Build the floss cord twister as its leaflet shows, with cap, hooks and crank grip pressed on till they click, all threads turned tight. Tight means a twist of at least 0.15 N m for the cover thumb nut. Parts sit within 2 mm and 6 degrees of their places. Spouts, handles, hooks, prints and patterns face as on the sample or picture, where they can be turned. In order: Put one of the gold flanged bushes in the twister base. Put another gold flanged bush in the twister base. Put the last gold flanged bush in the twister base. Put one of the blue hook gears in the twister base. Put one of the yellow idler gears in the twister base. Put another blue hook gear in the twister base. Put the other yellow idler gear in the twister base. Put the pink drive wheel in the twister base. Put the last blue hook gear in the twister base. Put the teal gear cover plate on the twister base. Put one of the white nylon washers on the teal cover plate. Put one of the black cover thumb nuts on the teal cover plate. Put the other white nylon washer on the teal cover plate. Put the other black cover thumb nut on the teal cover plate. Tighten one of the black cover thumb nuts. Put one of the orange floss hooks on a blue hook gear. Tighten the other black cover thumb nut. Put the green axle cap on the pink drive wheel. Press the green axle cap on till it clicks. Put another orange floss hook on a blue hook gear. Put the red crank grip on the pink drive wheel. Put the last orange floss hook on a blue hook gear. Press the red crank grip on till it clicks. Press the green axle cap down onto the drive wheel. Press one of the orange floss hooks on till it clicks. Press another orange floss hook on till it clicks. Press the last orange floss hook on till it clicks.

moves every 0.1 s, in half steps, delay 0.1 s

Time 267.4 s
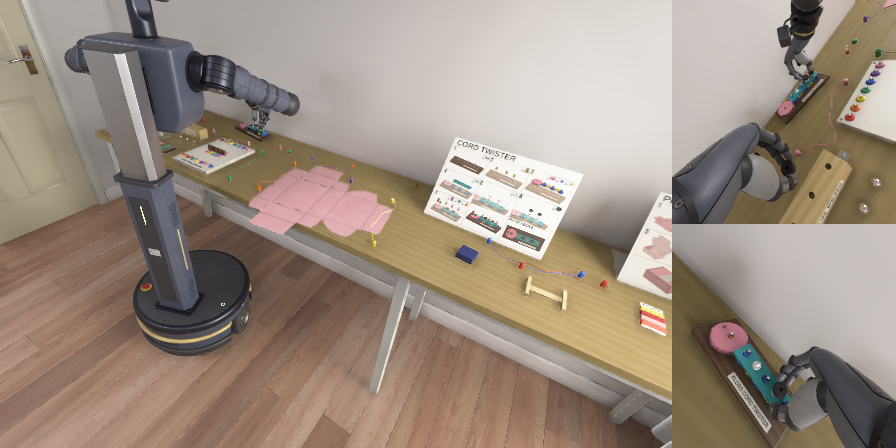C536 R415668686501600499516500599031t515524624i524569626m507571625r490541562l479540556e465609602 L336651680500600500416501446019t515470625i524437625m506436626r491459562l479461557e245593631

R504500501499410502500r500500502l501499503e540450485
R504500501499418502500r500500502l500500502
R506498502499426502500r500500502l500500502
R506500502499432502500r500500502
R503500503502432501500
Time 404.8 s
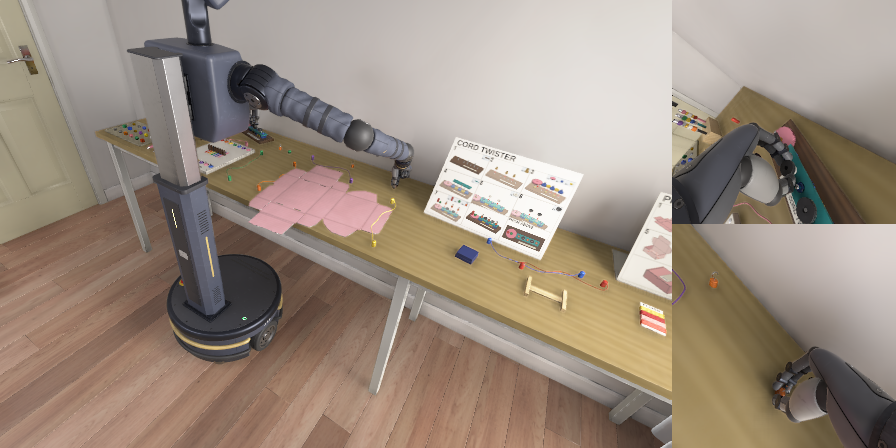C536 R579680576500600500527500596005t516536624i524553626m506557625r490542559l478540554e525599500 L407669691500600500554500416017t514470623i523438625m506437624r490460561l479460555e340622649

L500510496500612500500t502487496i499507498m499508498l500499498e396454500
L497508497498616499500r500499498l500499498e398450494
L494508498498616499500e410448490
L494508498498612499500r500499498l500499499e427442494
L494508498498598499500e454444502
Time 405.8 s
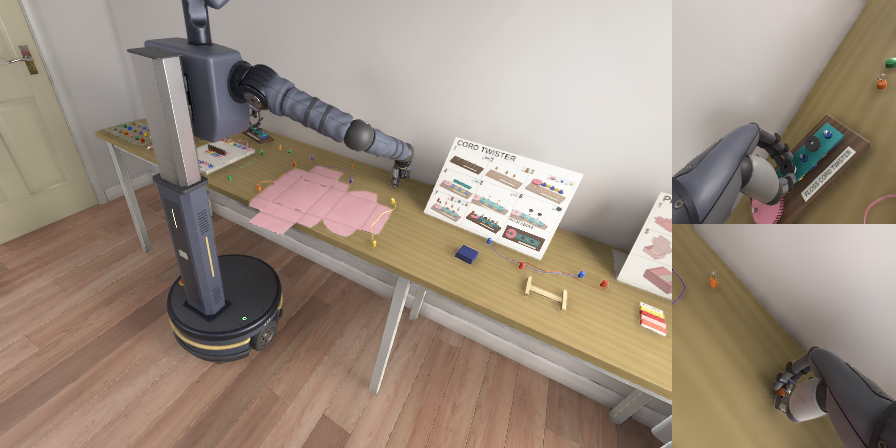C536 R579680576500600500527500596005t515536624i524553626m506557626r490542559l478540554e525599500 L406669691500600500408500461016t514469623i524437625m505438625r490457556l478458551e314600651

L494508504497572501500
L494508504500578500500
L496508505500582500500
L499508504499594502500
L500508504499602502500
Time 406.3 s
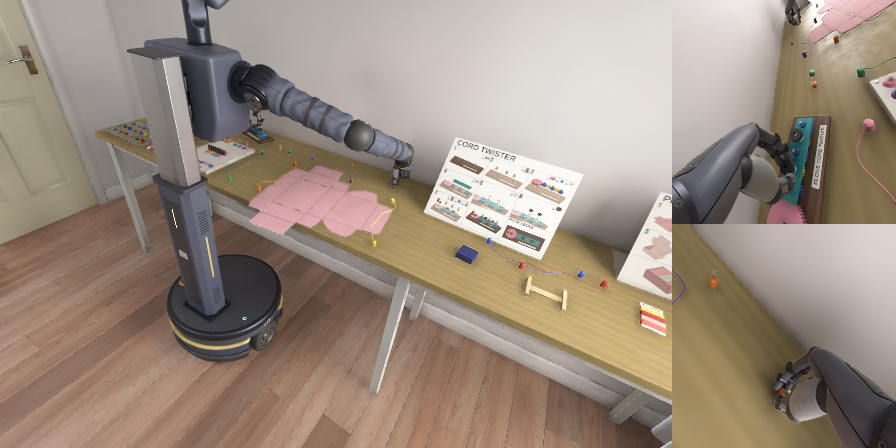C536 R579680576500600500527500596005t515536624i524553626m506557626r490542559l478540554e525599500 L406669691500600501404500529016t514469623i524437625m506438625r490457556l478458551e327604655

L501508503498572499500t499488496
L499506502498530499500
hold
hold
L502504501t500490497i499506498m500505498
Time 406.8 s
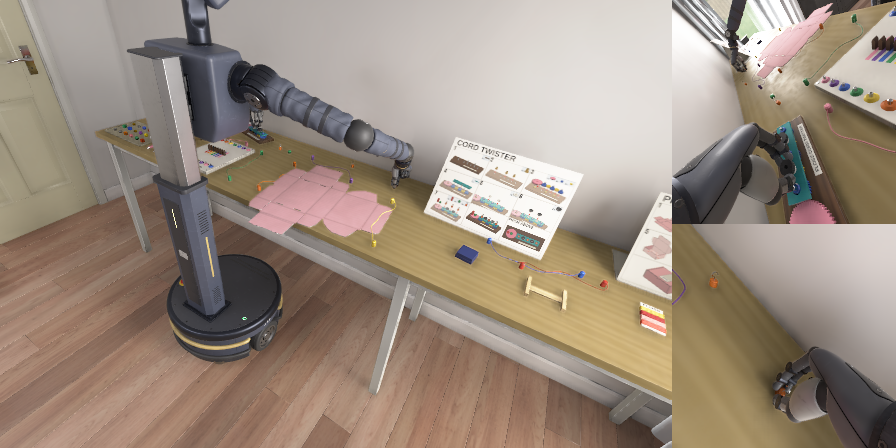C536 R579680576500600500527500596005t515536624i524553626m506557626r490542559l478540554e525599501 L407669691501600500424500565016t513469623i524438625m506438625r490457556l478458551e336605657

L502500501t500496499i500502499m500502499
L502496501t500501500i500499500m500499500
L502494501499492502500t500502500i500497500m500498500
L500494500500454500500t500503500i500496500m500497500
L496496500500414500500t500503500i500496500m500496500
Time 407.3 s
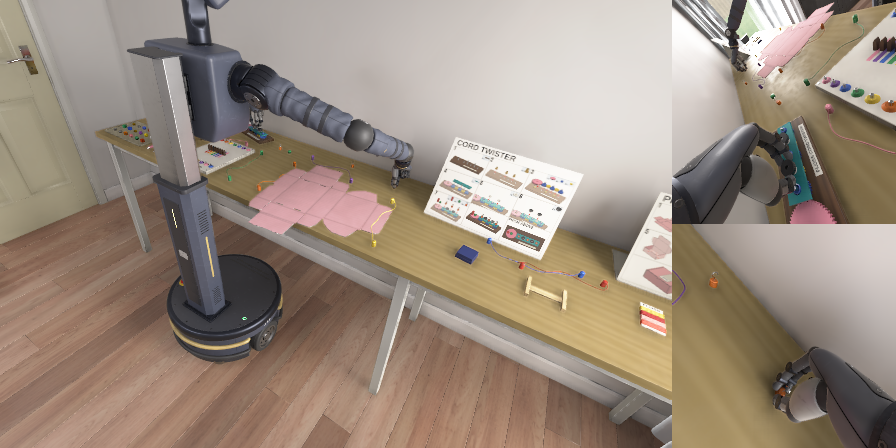C536 R579680576500600500527500596005t515536624i524553626m506557626r490542559l478540554e525599500 L407668691499600500421500561021t513472624i524436625m506437625r490457556l478458551e332605656

L493498497500404500500
L497498497500410500500t501502500i500497500m500496500r500501502l500500502e431478479
L501500496500418500500r500502506l501502505
L501500496501426498500t501501500r500502504l500502503
L501500496501430498500t501501501m501499500r501503504l501502505
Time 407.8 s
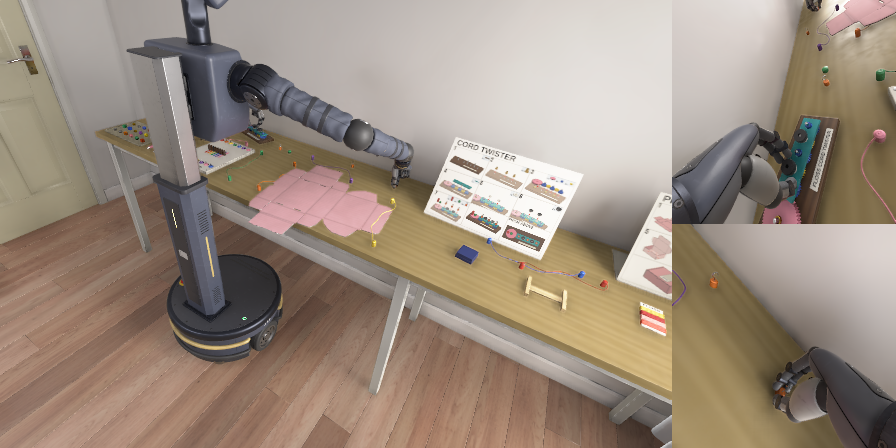C536 R579680576500600500527500596005t515536624i524553626m506557626r490542559l478540554e525599500 L406668691499600500401499485028t514475623i524431625m506431625r490459559l478459554e315600651

L500500496500430500500t501501501r500502504l500500503
L501500496500428500500
L503500499500424500500r500500502l500500502
L504500501501422498500r500500502
L504500501501410498500r500499502
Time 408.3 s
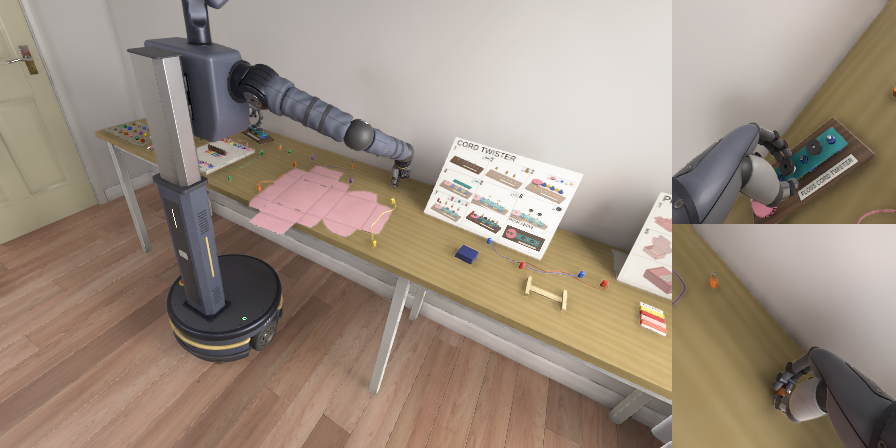C536 R579680576500600500527500596005t515536624i524553626m506557626r490542559l478540554e525599501 L406668690499600499431499428030t515476624i524431625m507431625r490461564l478460558e315604649

L502500501500394500500
L504498501500386500500l501501501
L504500501502384501500
L503504503499384502500
L500508504499390502500e606538503
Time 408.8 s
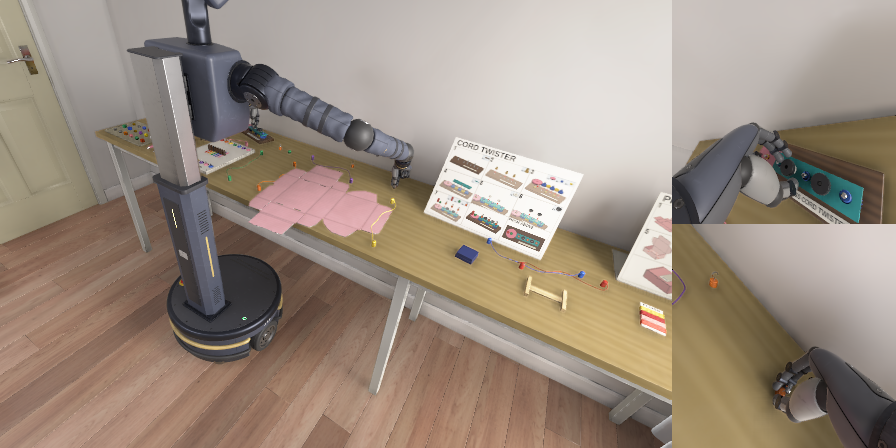C536 R579680576500600500527500596005t515536624i524553626m506557626r490542559l478540554e525599501 L407668690501600500521500402030t515476624i524431625m507431625r490460566l479461559e335618650

L499506502499428504500
L500502500499472502500
L500502500499494502500
Lt503500500
Lt503500500
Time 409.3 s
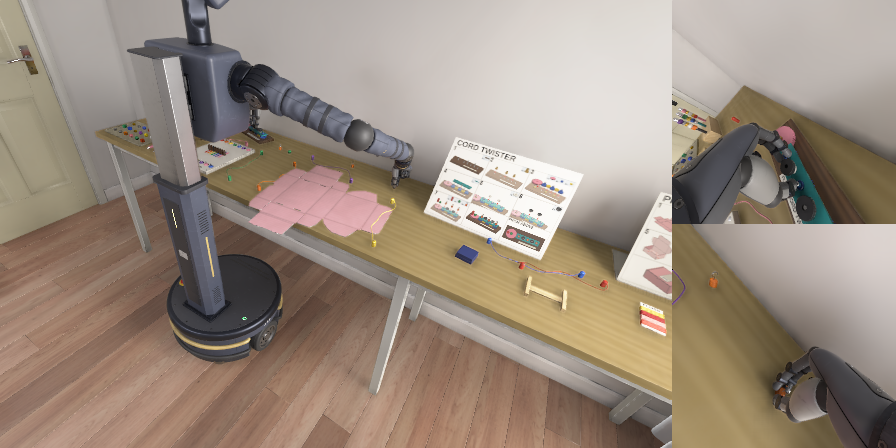C536 R579680576500600500527500596005t515536624i524553626m506557626r490542559l478540554e525599500 L407668691500600500560500420030t513476624i524431625m507431625r490460566l479461560e344621650

Li500502500m500502500
L501502503t502500500i500504500m500504500
hold
Li500504500m500504500
Li500504500m500504500
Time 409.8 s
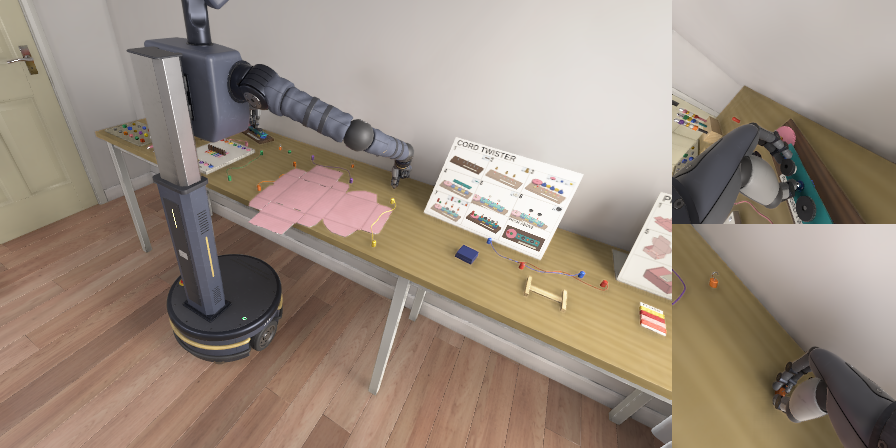C536 R579680576500600500527500596005t515536624i524553626m506557626r490542559l478540554e525599500 L407668691500600500560500420027t512477624i524435625m507434625r490460566l479461560e344621651

Lt503497500i499500500m500501500
Lt503492499i499502499m500502499r500500499l500500499
Lt504485497i499504499m499505498r500500497l500500497
Lt504482496i499507498m499507497l501500497
L499502502r500500497l501499497
Lt504484496i499508498m500508497r500500497l501499497
